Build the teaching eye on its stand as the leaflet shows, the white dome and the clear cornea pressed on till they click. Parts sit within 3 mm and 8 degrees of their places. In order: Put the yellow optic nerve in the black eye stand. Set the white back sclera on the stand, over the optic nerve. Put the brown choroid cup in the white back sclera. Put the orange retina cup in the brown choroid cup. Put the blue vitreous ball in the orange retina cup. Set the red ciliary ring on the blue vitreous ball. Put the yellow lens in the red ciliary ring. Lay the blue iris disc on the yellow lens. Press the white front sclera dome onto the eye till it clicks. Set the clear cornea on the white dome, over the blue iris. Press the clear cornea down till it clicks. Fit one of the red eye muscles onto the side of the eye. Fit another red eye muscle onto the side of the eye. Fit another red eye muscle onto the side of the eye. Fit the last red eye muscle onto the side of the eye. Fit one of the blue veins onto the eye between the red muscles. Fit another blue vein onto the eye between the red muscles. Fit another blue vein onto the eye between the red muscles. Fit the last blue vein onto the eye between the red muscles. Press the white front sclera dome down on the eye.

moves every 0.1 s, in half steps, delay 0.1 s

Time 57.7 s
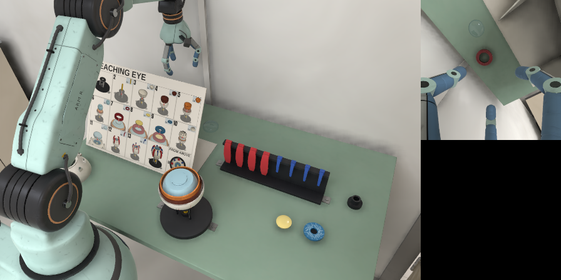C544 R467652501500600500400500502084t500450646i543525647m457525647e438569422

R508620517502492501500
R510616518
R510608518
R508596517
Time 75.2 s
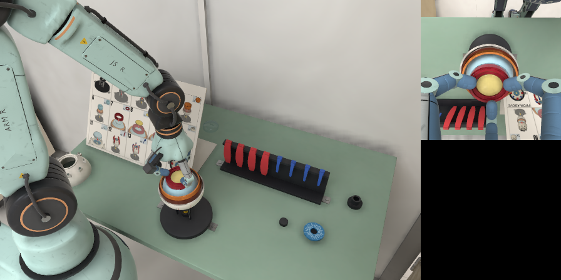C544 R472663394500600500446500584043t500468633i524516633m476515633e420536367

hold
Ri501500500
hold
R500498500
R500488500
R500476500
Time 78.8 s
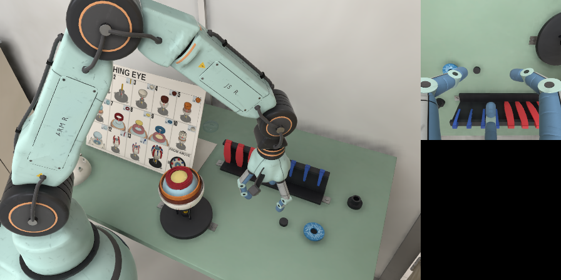C544 R528672382499600500446499584072t500453647i536521647m463521647e463552373

R595564480t500505500i499500500m501499500
R590562481
R576554484t500501500i502501500m499500500
R559546490t500502500i502501500m499501500
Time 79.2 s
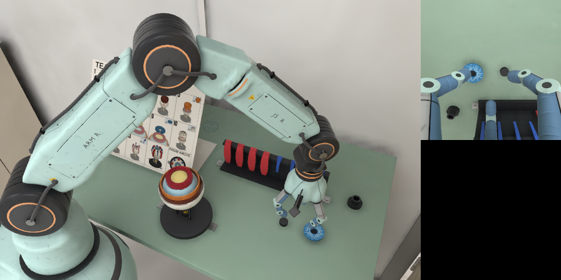C544 R549685377499600500446499584063t500458647i533519647m467519647e482569372

R533538497
R512530500
R502516501
R500504500
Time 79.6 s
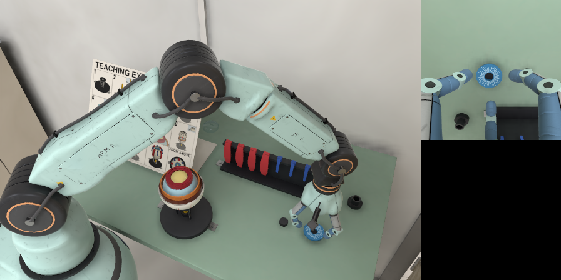C544 R557694376499600500446500584064t500460647i534520647m466520646e489578371

hold
hold
R502510504
R504522505
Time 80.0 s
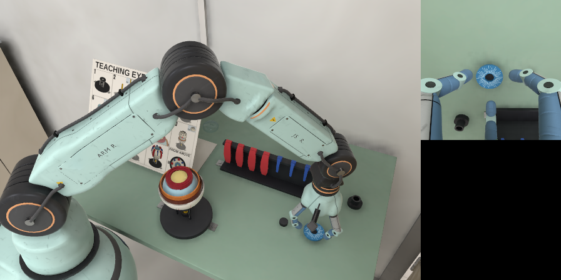C544 R558695376500600500446500584064t500460647i534520647m466520647e489579371

R502528504
R501526503
R500520500
R500514500
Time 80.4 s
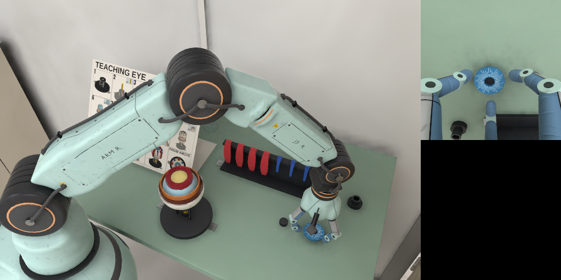C544 R558700377500600500446500584064t500460647i534520647m466520647e491582372

R500506500
hold
hold
Rt500505500i496497500m504497500
hold
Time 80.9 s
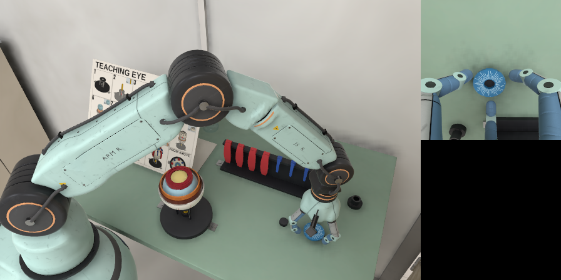C544 R558702377500600500446500584064t500460647i534520647m466520647e492583372

Rt500505500i496497500m504497500
Rt500505500i496498500m504498500
Rt500505500i496498500m504498500
Rt500505500i496498500m504498500
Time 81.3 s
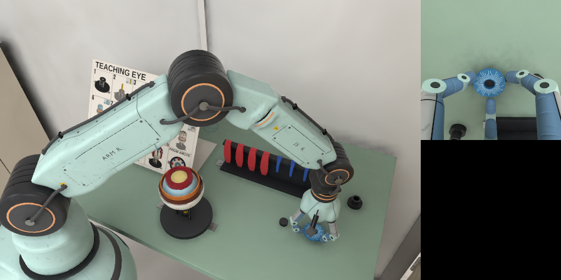C544 R558702377500600500446500584051t500467647i529517647m471517646e492583372

Rt500505500i496498500m504498500
Rt500505500i496498500m504498500
Rt500500499i496498500m499500500
Rt500499500i496497500m499500500
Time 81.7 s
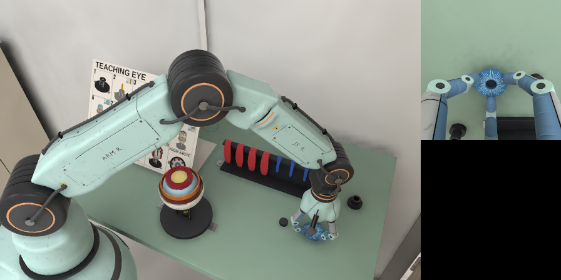C544 R558701377500600500446500584042t500472647i526515647m474515647e492583372

Rt500498500i496497500
Ri496497500
Rt500502499i497498499m503499499
Rt500506498i494496497m507496497
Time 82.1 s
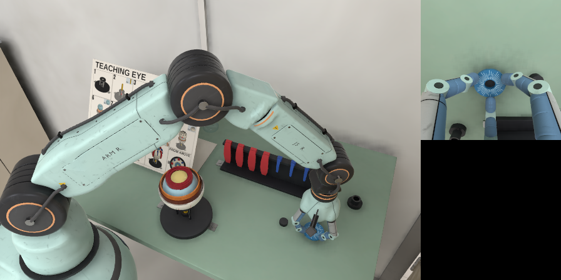C544 R558701377500600500446500584041t500471647i523513647m473515647e492583372

Rt500509497i490494495m511494496
Rm511494497
hold
hold
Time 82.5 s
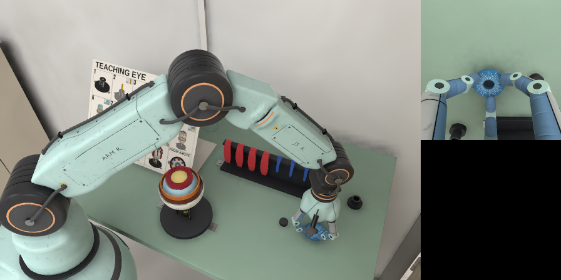C544 R558701377500600500446500584038t500472646i522512646m475514646e492583372

R497486501
R492468502m510494496
R470456507
R441450510
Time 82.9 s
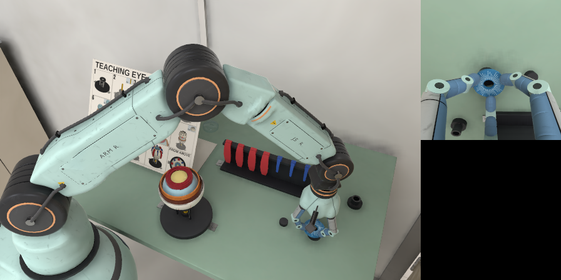C544 R556697377500600500446500584038t500472646i522512646m475514647e490580372

R422444515
R414444517
R410444519
R410444519
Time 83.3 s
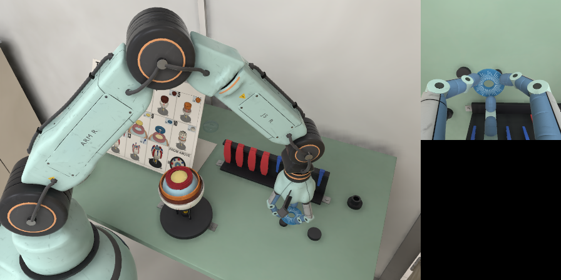C544 R539685380501600500446500584038t500472646i522512646m475514647e478565374

R410442519
R408442518
R408444518
R410444519
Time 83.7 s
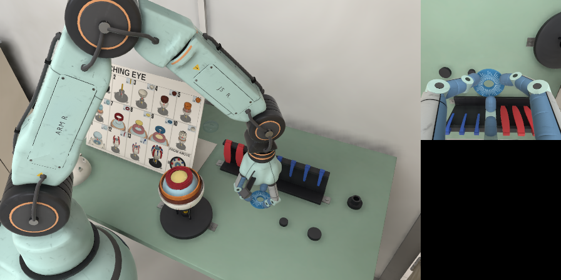C544 R519672384501600500446501584038t500472646i522512646m475514647e460550374

R411444517
R408444518
R406448518
R405456520
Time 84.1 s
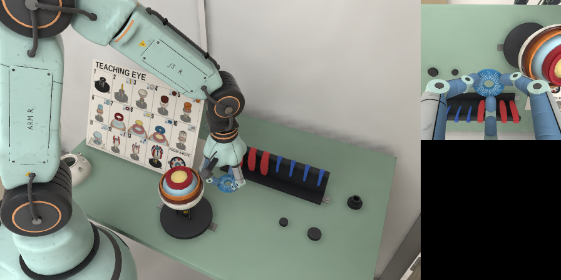C544 R499660388501600500446501584038t500472646i522512646m475514647e439540372

R402466521
R403476519
R417486516
R437496514
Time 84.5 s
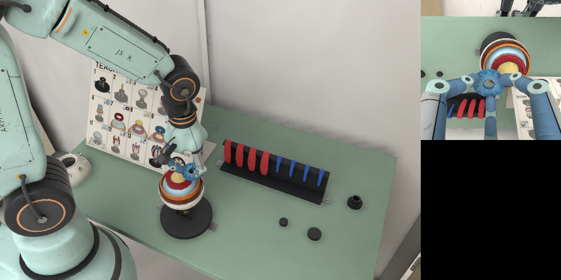C544 R478654392501600500446501584038t500472646i522512646m475514647e419535366

R466510509
R488520504502500501500
R497516501
hold
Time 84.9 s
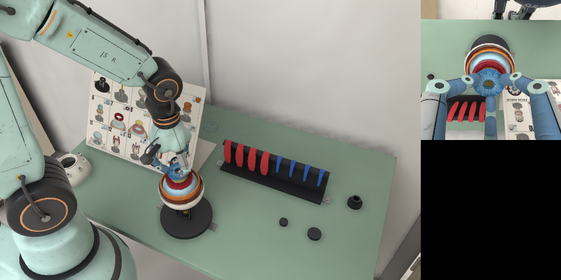C544 R471656394500600500446500584038t500472646i522512646m475514647e414535363

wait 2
R500500500
R500504500
R499510502
R499510502
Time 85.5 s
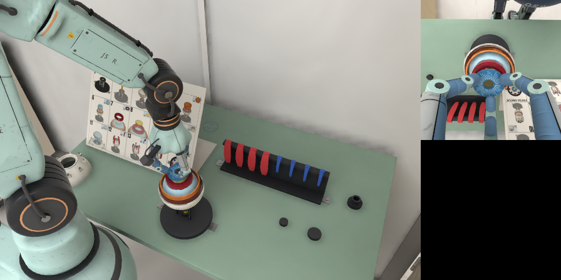C544 R471657394500600500446500584038t500472646i522512646m475514647e415535364

R500508500
R500508500
R500508500
Rt500503498i495498497m506497497
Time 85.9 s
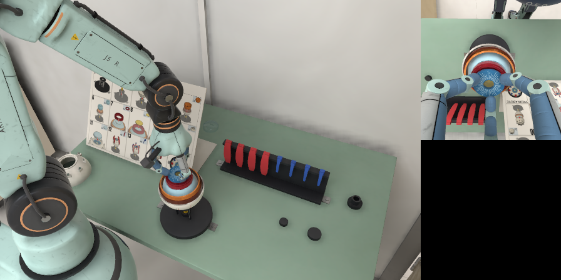C544 R471659394500600500446500584038t500472646i522512646m475514647e416535365

Rt500496500i504503500m498501499
Rt500490501i510507501m492505500
Rt500490501i512508501m491505501
Ri508505501
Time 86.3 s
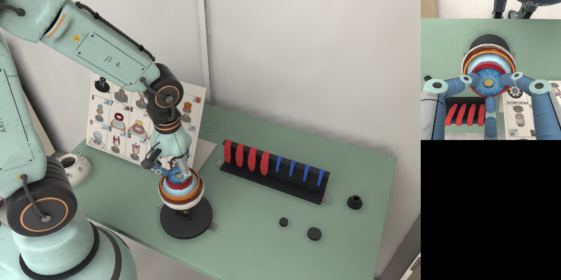C544 R471659394500600500446500584045t500468646i525514646m474515646e417535365

Rt500498500m497502500
hold
hold
hold
R500484500
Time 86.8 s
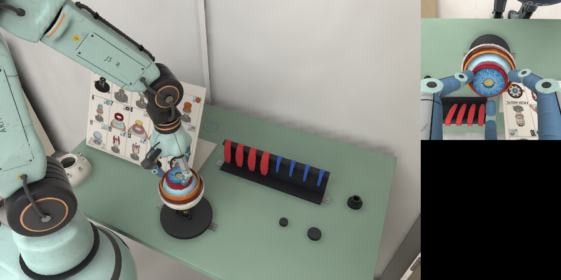C544 R471659394500600500446500584060t500462646i533519647m467519646e417535365

R496470502
R479474515
R459484531t500494500i505503499m495503500
R436496549t500482500i516509499m485509500
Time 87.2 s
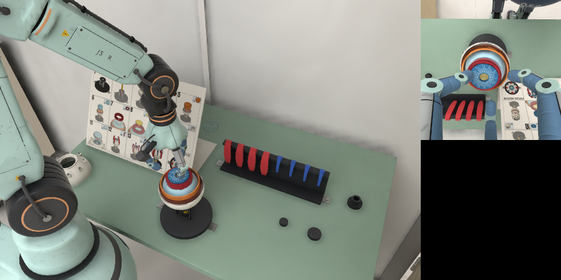C544 R468654396500600500446500584061t500462646i533519647m467519646e413535362

R414504564t500471500i525514500m475514500
R404514570t500471500i528516500m472516500
R400522569
R397532565t500489499i510506499
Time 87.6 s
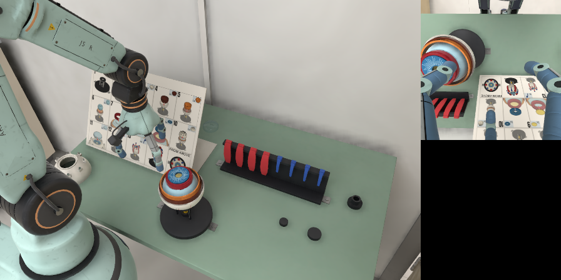C544 R449656410501600499446501584124t500430647i560535647m439535647e412534358

R397538563
R395542557t500497500
R391544552t500499500
R390544547
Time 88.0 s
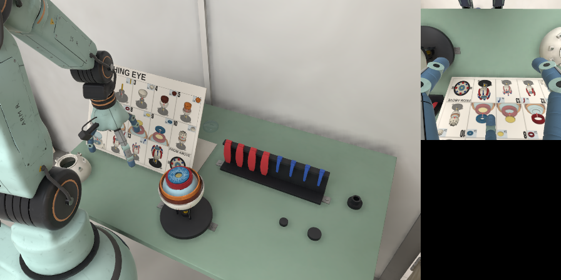C544 R426664423501600499446501584137t500423646i566538647m434538647e417535365

R388544543
R387544537
R388542536
R385544532
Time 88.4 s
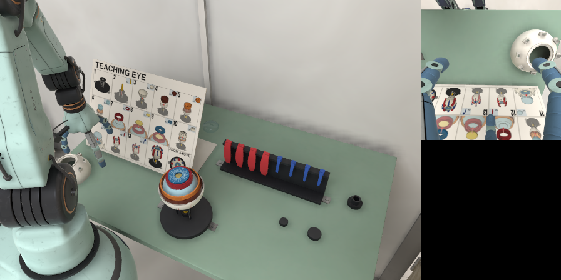C544 R402674431501600499446501584137t500423646i566538647m434538647e415539382

R393542527
R408536522
R428532516
R459532509
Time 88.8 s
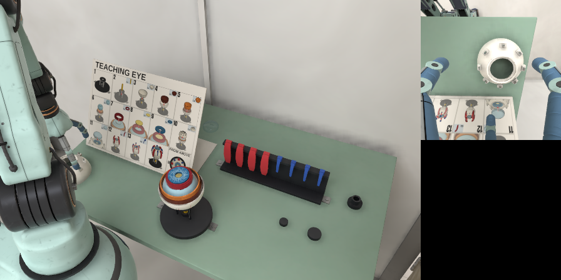C544 R380682437501600500446501584137t500423646i566538647m434538647e405545397

R483530504
R496518500
R500506500
hold
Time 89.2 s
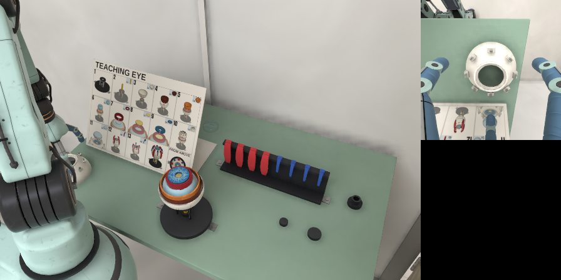C544 R376687438500600500446500584137t500423646i566538647m434538647e400549402

hold
R497516501
R496534502
R496548502
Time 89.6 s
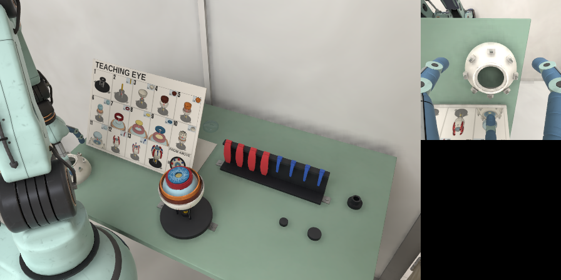C544 R376689438500600500446500584137t500423646i566538647m434538647e400549403

R499554502
R500552500
R500544500
R500532500
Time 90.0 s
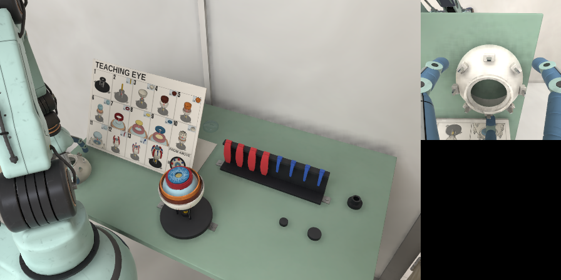C544 R376701438500600500446500584137t500423646i566538647m434538647e396556412

R500518500
R500508500
hold
hold
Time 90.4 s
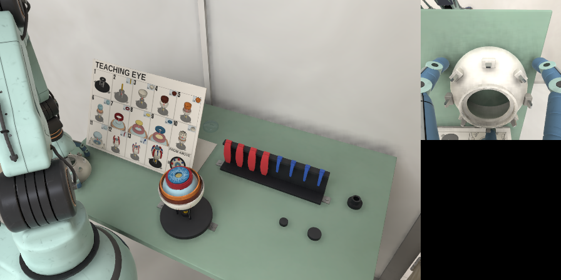C544 R376704438500600500446500584137t500423646i566538647m434538647e394560416

Rt500507500i495497500m505497500
Rt500513500i490494500m510494500
Rt500512500i490494500m510494500
Rt500508500i490494500m510495500
Rt500496501i497498501m503499501
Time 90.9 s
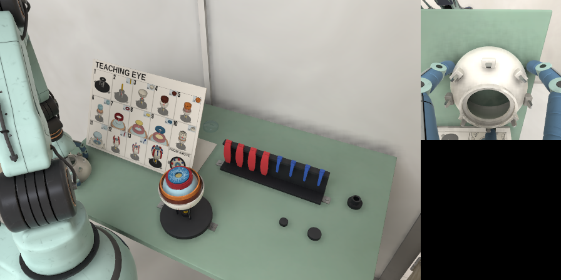C544 R376704438500600500446500584116t500434646i557533647m443533647e394560416

Rt500505502i486492501m514492501
Rt500517502i473485499m527484499
Rt500524500i466482496m534481496
Ri468483496
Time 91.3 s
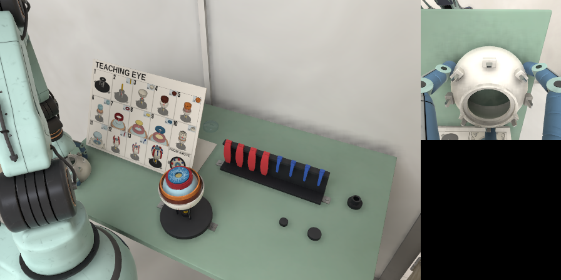C544 R376704438500600500446500584110t500434648i553529647m446530647e394560416

hold
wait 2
R500484500
R506466499
R529454492
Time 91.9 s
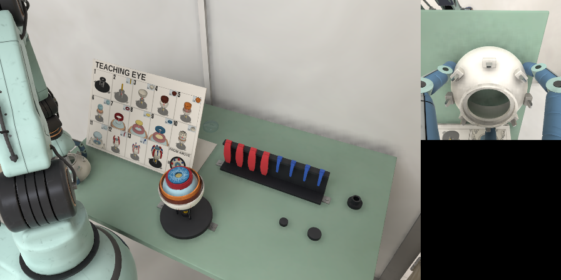C544 R376702438500600500446500584109t500435648i553529647m446530647e395559415

R555450488
R577450483
R588448480
R593448476
